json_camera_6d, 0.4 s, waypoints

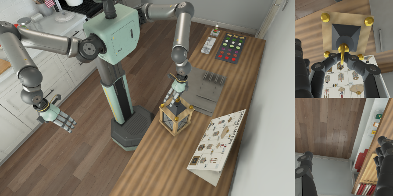R -446 130 895, 6 61 79, 97 16 -20, 126, tips 0 -75 145, 23 74 147, 0 74 147, -23 74 147. L 186 -10 1081, 1 61 80, 78 -50 37, 0, tips 0 4 142, 23 -87 141, 0 -2 144, -23 -81 144. Base. Camera 1188, -6 -60 -80
{"right": {"position": [-0.446, 0.130, 0.895], "rotation": [0.250, -0.779, 0.575, 0.966, 0.161, -0.201], "gripper": 0.126, "thumb": [0.000, -0.075, 0.145], "index": [0.023, 0.074, 0.147], "middle": [0.000, 0.074, 0.147], "ring": [-0.023, 0.074, 0.147]}, "left": {"position": [0.186, -0.010, 1.081], "rotation": [-0.622, -0.619, 0.479, 0.783, -0.499, 0.372], "gripper": 0.000, "thumb": [0.000, 0.004, 0.142], "index": [0.023, -0.087, 0.141], "middle": [0.000, -0.002, 0.144], "ring": [-0.023, -0.081, 0.144]}, "base": [0.000, 0.000, 0.000]}

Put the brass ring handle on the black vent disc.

{"right": {"position": [-0.446, 0.130, 0.895], "rotation": [0.250, -0.779, 0.575, 0.966, 0.162, -0.200], "gripper": 0.126, "thumb": [0.000, -0.075, 0.145], "index": [0.023, 0.074, 0.147], "middle": [0.000, 0.074, 0.147], "ring": [-0.023, 0.074, 0.147]}, "left": {"position": [0.189, -0.012, 1.084], "rotation": [-0.633, -0.603, 0.485, 0.773, -0.525, 0.357], "gripper": 0.000, "thumb": [0.000, -0.004, 0.138], "index": [0.023, -0.087, 0.141], "middle": [0.000, 0.013, 0.135], "ring": [-0.023, -0.081, 0.144]}, "base": [0.000, 0.000, 0.000]}
